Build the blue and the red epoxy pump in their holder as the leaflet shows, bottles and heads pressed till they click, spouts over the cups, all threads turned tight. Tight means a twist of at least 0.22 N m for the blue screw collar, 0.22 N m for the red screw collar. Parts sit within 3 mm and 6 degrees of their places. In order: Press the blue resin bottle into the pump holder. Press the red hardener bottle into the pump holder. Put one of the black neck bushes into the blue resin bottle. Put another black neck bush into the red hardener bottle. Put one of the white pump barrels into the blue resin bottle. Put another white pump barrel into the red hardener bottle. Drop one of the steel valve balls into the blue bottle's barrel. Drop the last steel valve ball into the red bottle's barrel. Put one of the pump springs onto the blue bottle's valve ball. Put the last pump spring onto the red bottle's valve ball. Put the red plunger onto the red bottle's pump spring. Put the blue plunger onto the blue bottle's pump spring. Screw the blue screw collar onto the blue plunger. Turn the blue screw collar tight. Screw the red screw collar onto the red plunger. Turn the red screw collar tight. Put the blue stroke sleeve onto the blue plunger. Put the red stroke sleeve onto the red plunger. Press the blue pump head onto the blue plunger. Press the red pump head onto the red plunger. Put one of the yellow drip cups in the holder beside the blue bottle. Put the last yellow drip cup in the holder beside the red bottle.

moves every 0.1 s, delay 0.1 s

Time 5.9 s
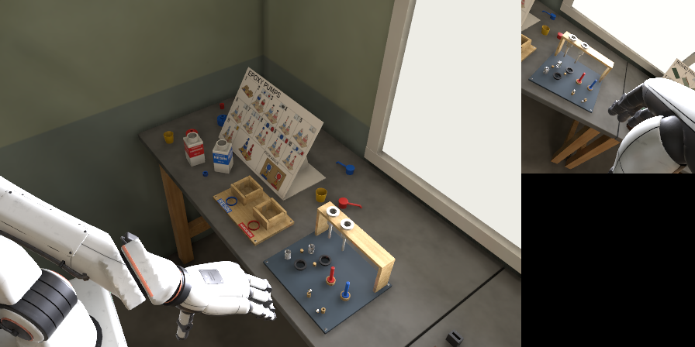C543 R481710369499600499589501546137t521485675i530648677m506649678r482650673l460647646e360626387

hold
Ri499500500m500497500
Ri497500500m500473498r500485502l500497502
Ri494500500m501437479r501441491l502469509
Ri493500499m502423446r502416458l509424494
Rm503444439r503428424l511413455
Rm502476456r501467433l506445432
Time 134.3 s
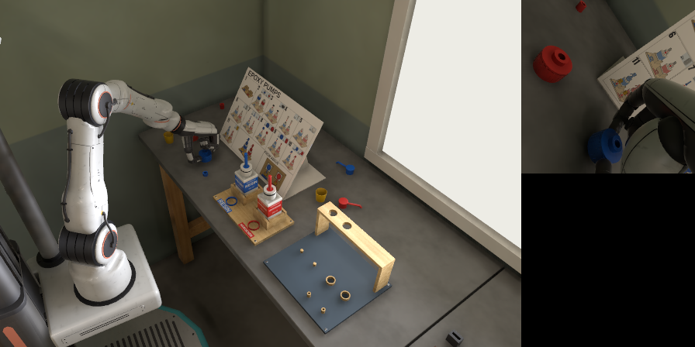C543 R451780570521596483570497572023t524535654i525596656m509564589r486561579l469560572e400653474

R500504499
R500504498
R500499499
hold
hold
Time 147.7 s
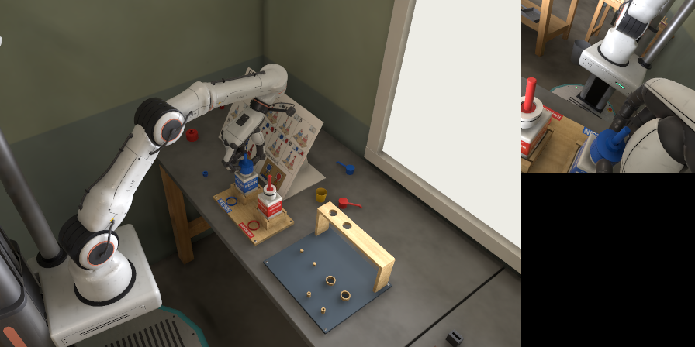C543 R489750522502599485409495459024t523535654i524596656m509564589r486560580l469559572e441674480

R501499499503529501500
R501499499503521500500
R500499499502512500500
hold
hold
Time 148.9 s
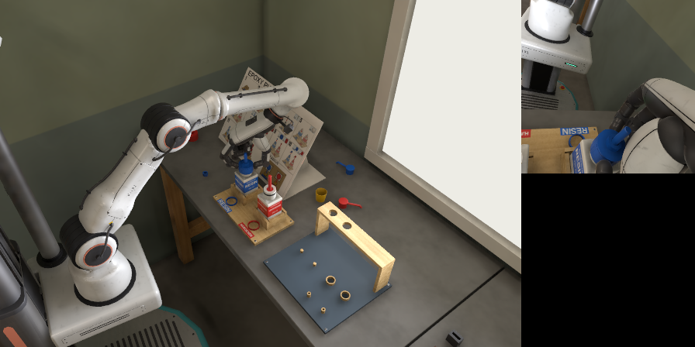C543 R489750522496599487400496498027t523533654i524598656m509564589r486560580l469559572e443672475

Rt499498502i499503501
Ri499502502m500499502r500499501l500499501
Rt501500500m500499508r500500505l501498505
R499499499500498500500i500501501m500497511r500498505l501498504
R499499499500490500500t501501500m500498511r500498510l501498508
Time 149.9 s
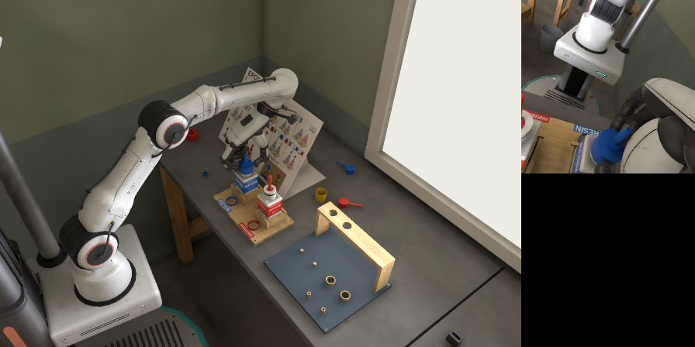C543 R489750522503599488413497451030t523531656i523602658m509562604r486557592l469556582e437672481

R498499498499451499500l500499502
R498498497498450498500
R499498497498450498500
R499498498499450498500
R500498498500451498500
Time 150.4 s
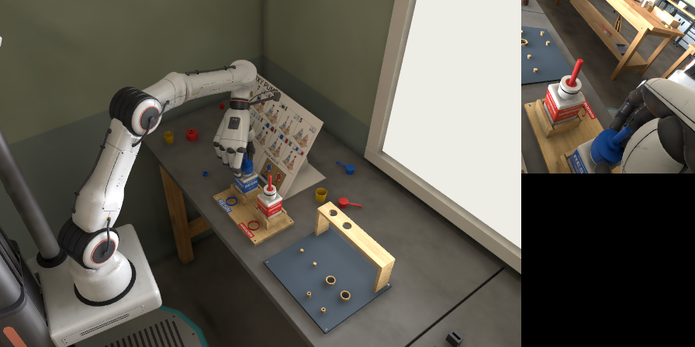C543 R489750522512599494478497403030t523531656i523602658m509562605r486557594l469555584e423662479

R500498498500451498500
R500498498499451499500
R500498498500451499500
R500498498501452498500
R500498497501454498500m499500501
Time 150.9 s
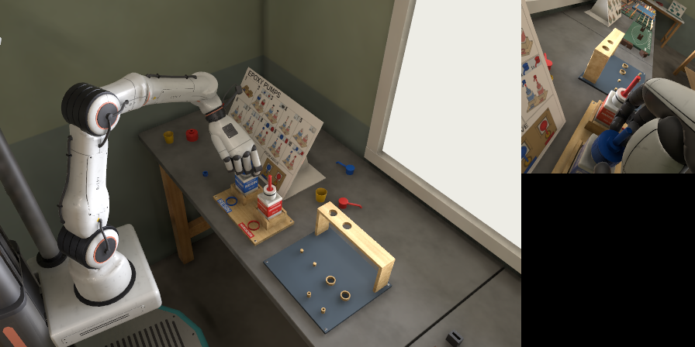C543 R490750522512599508572497430030t523531656i523602658m509562605r486557594l469555584e402646454

R499498498500455498500
R500498498501457499500
R500499499501462499500
R500498499502468499500m501500500
R500498499502473499500
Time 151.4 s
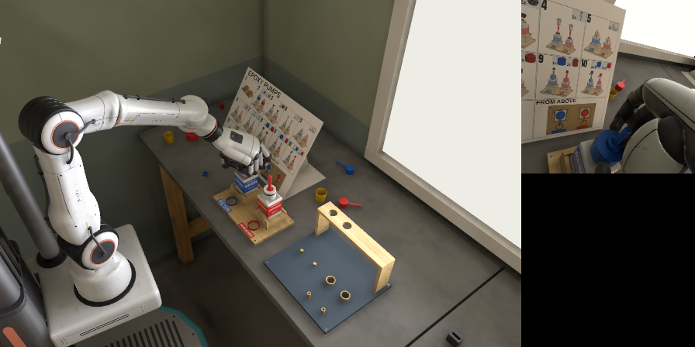C543 R489750522503599514600496502030t523531656i523602658m508562606r486557594l469555584e392643437

R501498499502478499500
R501498499501482499500
R501498499501485499500
R501499499501487499500
R500499499501487500500
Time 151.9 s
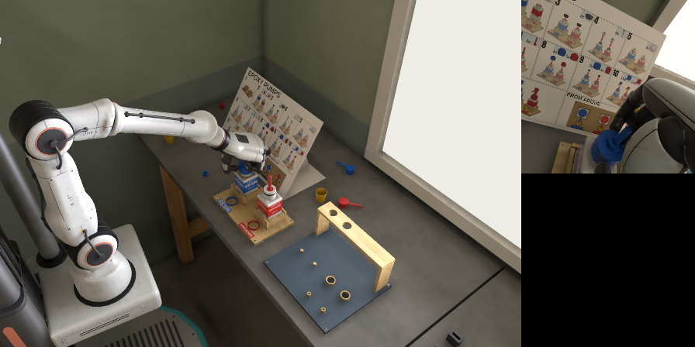C543 R489750522499599515593495536030t523531656i523602658m509562606r486557594l469555584e390643435

R500499499501488500500
R501499499501489500500
R501499499501489500500
R500499499501488500500
R500499500500487500500
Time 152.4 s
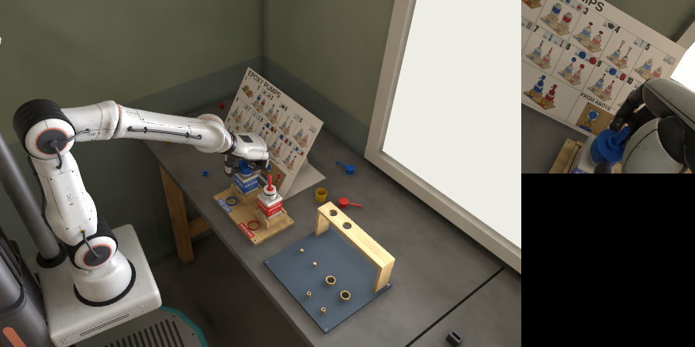C543 R489750522496599515581495558030t523531656i523602658m509562606r486557594l469555584e392643437

R500499500500485500500
R500499500501483500500
R501499499501481500500
R501499499500477500500
R500499500500472500500
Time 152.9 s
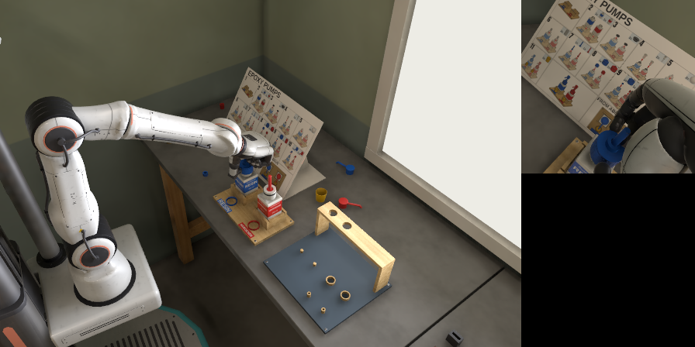C543 R489750522492599512558495581030t523531656i523602658m509562606r486557594l469555584e399644440

R500500500501468500500
R500500499500464500500
R500500500500459501500
R500500500500455501500
R500501499499453501500
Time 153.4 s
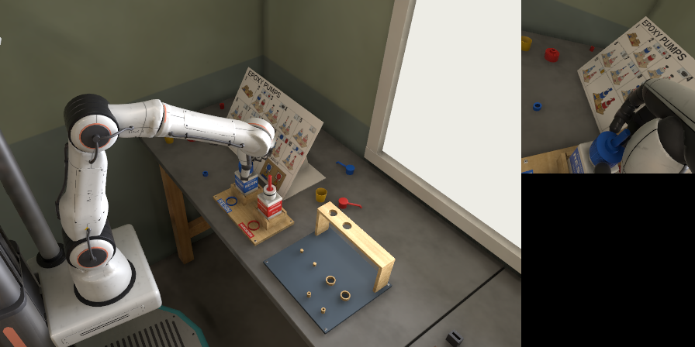C543 R489749523488599506502494600030t523531656i523602658m509562606r486557594l469555584e415647447

R499501499499452501500
R499501500498454501500
R499501500498456501500
R498500499498462501500
R499500499497471501500
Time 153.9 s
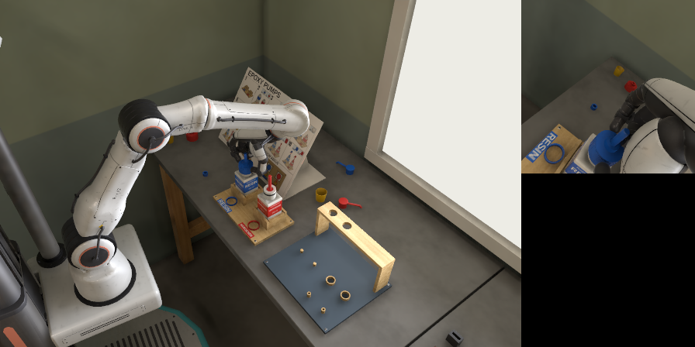C543 R489749522489599496424495565030t523531656i523602658m509562606r486557594l469555584e437660460

R499500499497482501500
hold
hold
hold
R499500498499499500500
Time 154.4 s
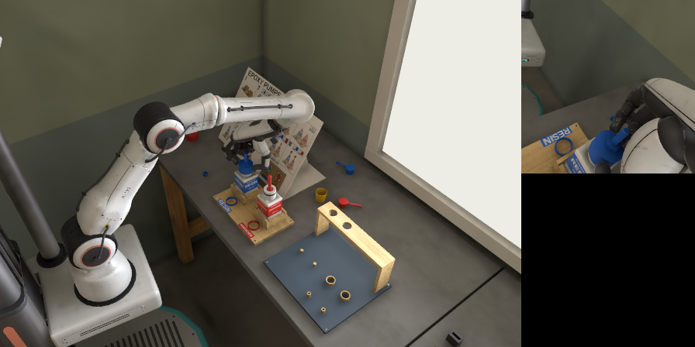C543 R489749522490599491409495541030t523531656i523602658m509562606r486557594l469555584e441666467

hold
R500499499500500500500
Rt501505498i501495498
hold
Rt501504499
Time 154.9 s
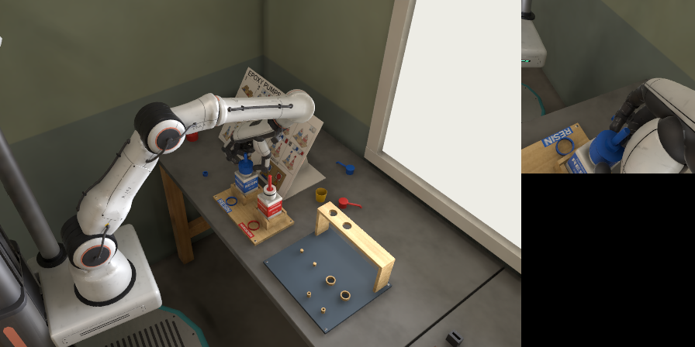C543 R489750522490599490409495540026t523533655i524600657m509562606r486557594l469555584e441666467

Rt500497501i500499500
Rt500504499i500496499m500500499r500500499l501500499
Rt501509498i501493498m500499495r500500496l501501497
Rt501512496i501490496l501501496
Rt501510497m500500495r500500496l501501496
R499499499500506500500t501510497m500500495r500500496l501501496
R499499499500516500500r500500496
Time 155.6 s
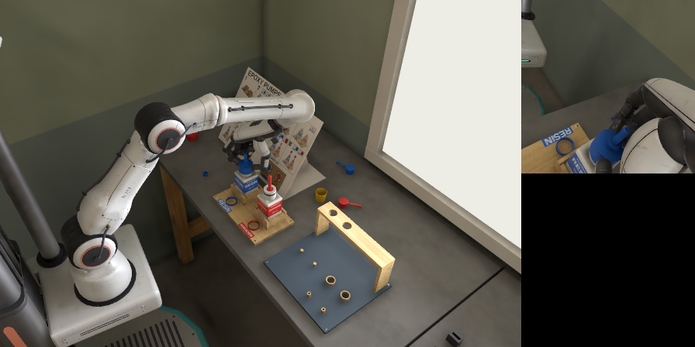C543 R489750522490599490409495541022t524536654i524597656m509561600r486557589l470556580e441666466

R500499498500527500500m500500496r500501496l500501497
R500498498501536500500m500500496r500501496l500501497
R500498498501543499500
R499498498501547499500m500500496r499501496l500501497
R499498498502548499500
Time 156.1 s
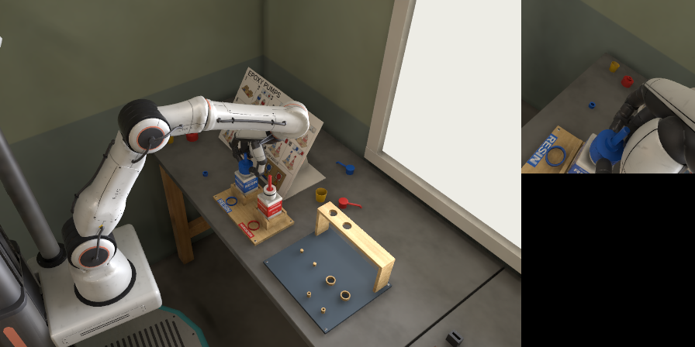C543 R489750522486599496450497587022t524536655i524597656m509561594r486558584l470558575e429654454

R499498498502548498500m500501497r499501497l500501498
R499498498501547498500
R499499498501543498500m500502498r500502498l500501499
R498499498501539498500
R498498498500534498500
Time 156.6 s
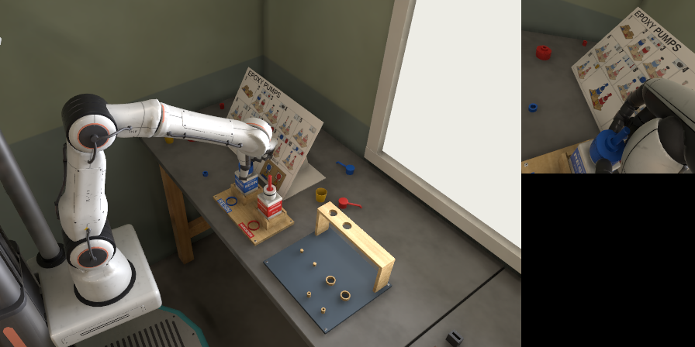C543 R489750522488599508533497594023t523536655i524596656m509563590r486560580l469560572e404645442

R499499499500529498500
R499499499500524498500
R498499499499520498500
R499499499499517498500
R499499499500515499500
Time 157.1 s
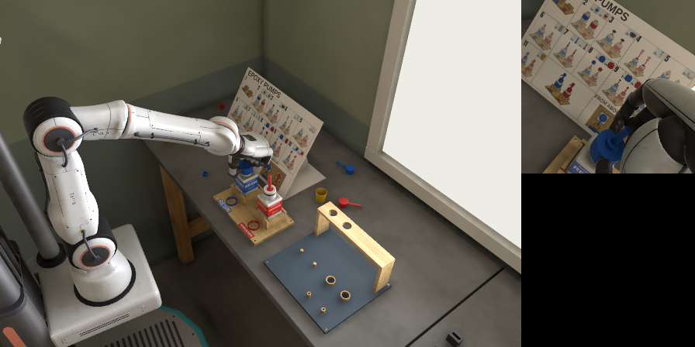C543 R489750522494599512573496568023t523536655i524597656m509564589r486560580l469560572e393643437

R499499499500514499500
R499499499499512499500
R499499499499511499500
R499499499500511499500
R499499499500511500500
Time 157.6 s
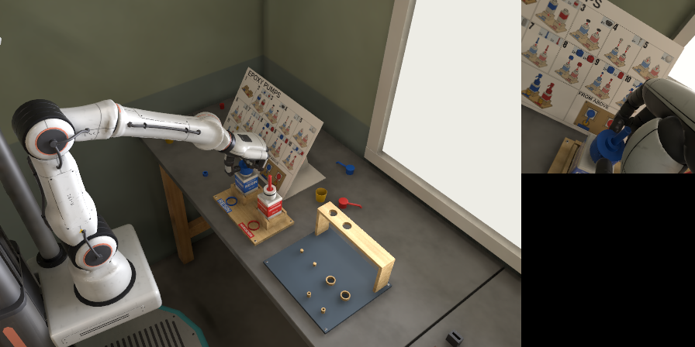C543 R489750522498599513588495548023t523536654i524597656m509564589r486560580l469560572e390643436

R499499499499512500500
R499499499499513500500
R499499499500516500500
R499499499500518499500
R499500499499523499500
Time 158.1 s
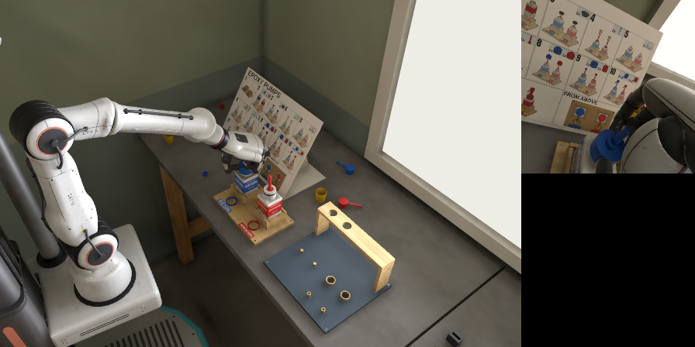C543 R489750522501599513597496523023t523536654i524597656m509564589r486560580l469560572e391643436

R499500499499530500500
R499499499499536500500
R499499500499541500500
R499500500499544500500
R499500500499545501500
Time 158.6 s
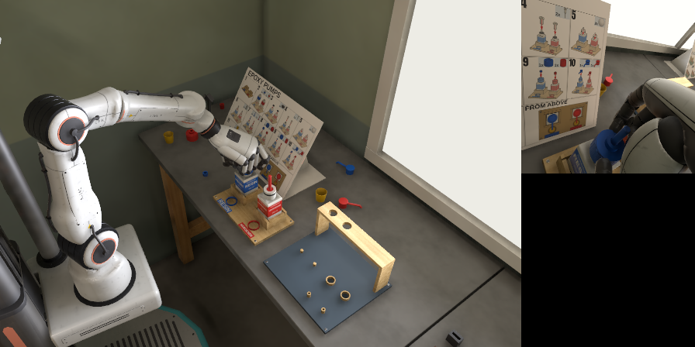C543 R489750522510599510591495460023t524536655i524597656m509564589r486560580l469560572e399645449

R499500500499546501500
R499500500498547501500
R500500500499549502500
R500500500500549502500
R500500500499549502500
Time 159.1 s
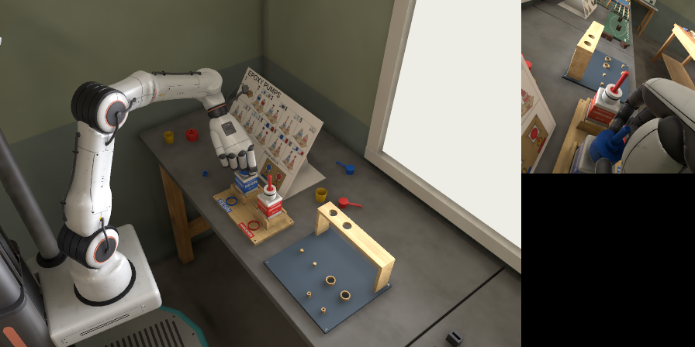C543 R489750522515599499525495403023t523536655i524597656m509564589r486560580l469560572e415656473

R500500500499549502500
R500500500500549501500
R500500500501549501500
R500500500502550501500
R500500499502549501500
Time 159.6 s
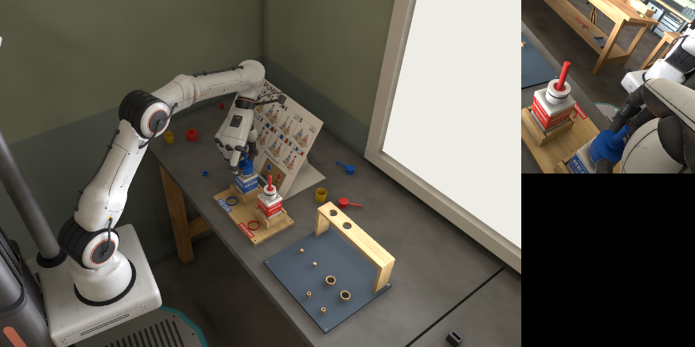C543 R489750522509599487445495417023t523536655i524597656m509564589r486560580l469560572e431669483

R500499499502546502500
R500499499502541502500
R500499499502534501500
R500499499502526501500
R500499499502518501500
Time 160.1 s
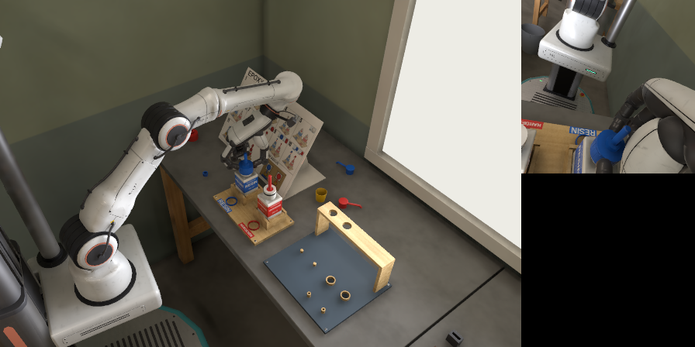C543 R489750522498599485401496487023t523536654i524597656m509564589r486560580l469560572e443673477

hold
R499498499502502500500
hold
hold
hold
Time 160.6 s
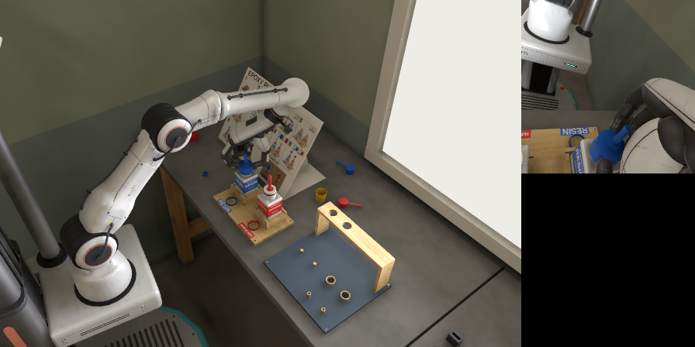C543 R489750522496599486400495499023t523536654i524597656m509564589r486560580l469560572e443672475

Rt501505499i501495499
Rt499500500i500499500
R499499499t500499500i500501500
Rt500498500i500502500
Rt500498500i500502500
Rt500498500i500503500
Rt499497501i499503501
Rm500500502r500499501l500499501
Rt500499501i499501501m500499508r500500505l501497504
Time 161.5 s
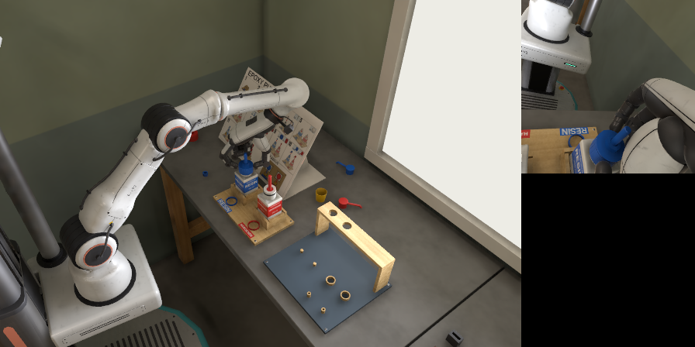C543 R489750522495599487400495499030t522532655i523601657m509564589r486560580l469560572e443672475

Rm500497510r500498505l502495506
R499499499500494500500i500500501m500498511r500498510l501499506
R499499499500484500500m500500508l500499504
R499499499500475500500r500499506l500500502
R498500499500468499500m500501503r500500503l500500502
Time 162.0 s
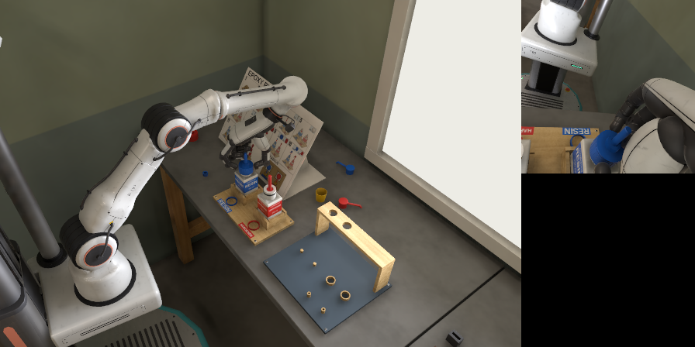C543 R489750522497599487402495483030t523531656i523602658m509562603r486557590l469556580e442674478

R498501499500461499500r500500503l501500502
R498500499499455499500l501500502
R498499498499452499500l501500502
R497498497499451499500l500500502
R498499497499450499500l500500502
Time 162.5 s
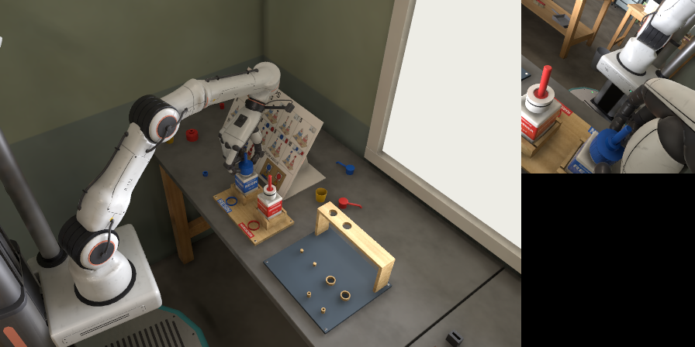C543 R489750522508599491443497418030t523531656i523602658m509562605r486557594l470556583e429667482

R499499498499450498500
R499498498499451498500
R499497497500450499500
R500498497500451499500
R500498498500451498500
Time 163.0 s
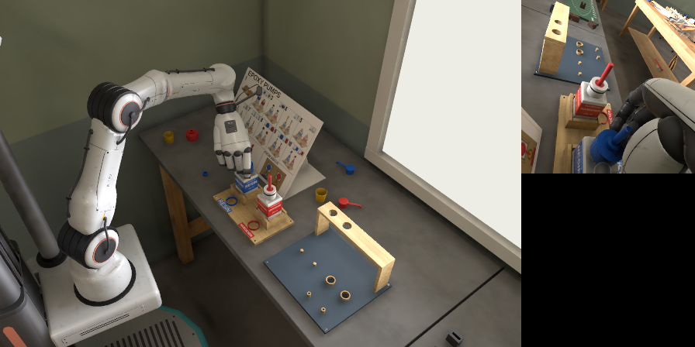C543 R489750522513599500525496403030t523531656i523602658m509562605r486557594l469556584e414654471

R499498499501452498500
R499498498501453499500
R500498497501454499500
R500498498501456499500
R499498498502460499500
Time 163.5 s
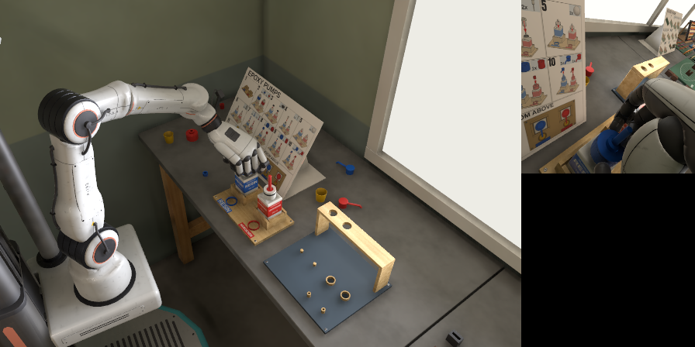C543 R489750522507599510594497467030t523531656i523602658m509562605r486557594l469556584e396644443

R500498498502464499500
R500498499502470499500
R501498499502476499500
R501498499501481499500
R501498499501484499500
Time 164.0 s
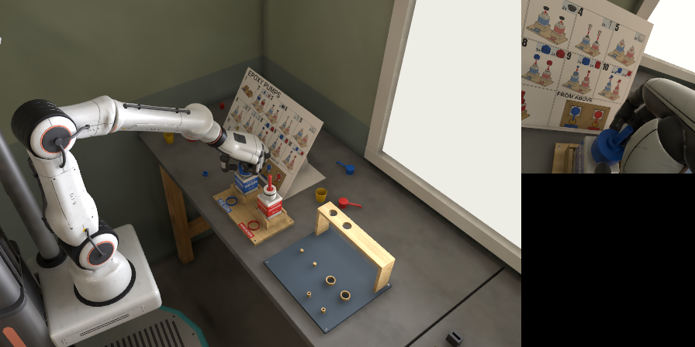C543 R489751522500599513597497525030t523531656i523602658m509562605r486557594l469556584e391643436

R500498499501485500500
R501499499502487500500
R501499499502488500500
R501499499501489500500
R500498499501489500500
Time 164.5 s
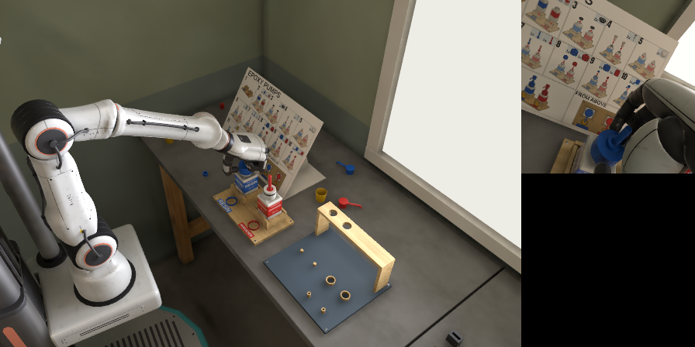C543 R489750522497599514587496550030t523531656i523602658m509562605r486557594l469556584e391643436

R500499500501489500500
R501499499501488500500
R500500499500486500500
R500499499500484500500
R500499500501482500500
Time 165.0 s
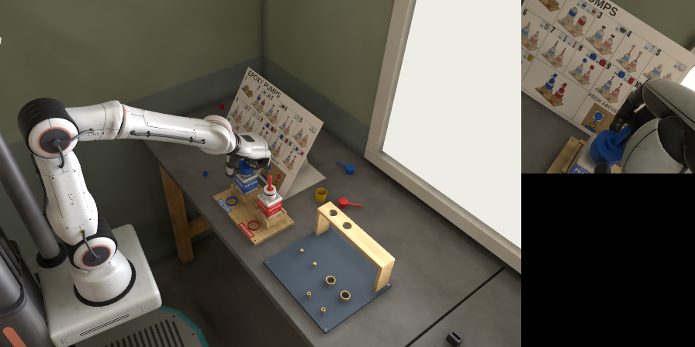C543 R489750522494599512572496569030t523531656i523602658m509562605r486557594l469556584e394643438

R501499500501479500500
R501499500501475500500
R501499500501471500500
R500500500500466501500
R500500500500462501500
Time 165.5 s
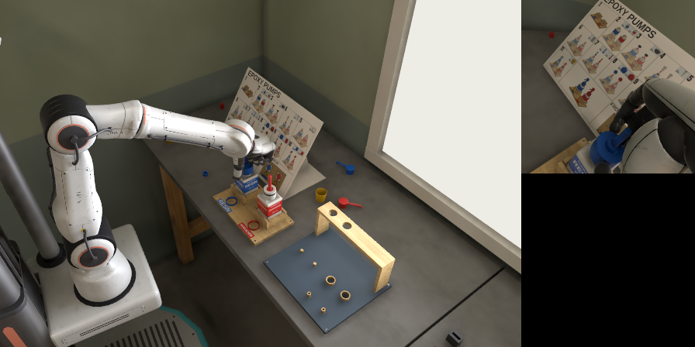C543 R489750522490599509533495594030t523531656i523602658m509562605r486557594l469556584e407645444

R500501499500457501500
R500501499500454501500
R500501500500453501500
R499500500499452501500
R498501499498454501500
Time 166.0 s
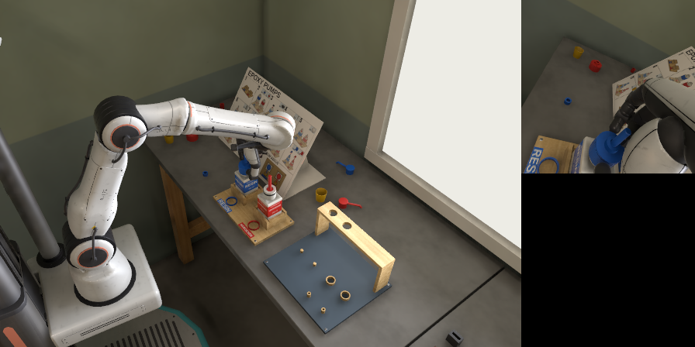C543 R489750522488599499451495587030t523531656i523602658m509562605r486557594l469556584e431656456

R498501499498458502500
R499500499498467502500
R499500500497476501500
R499500499497487501500
hold
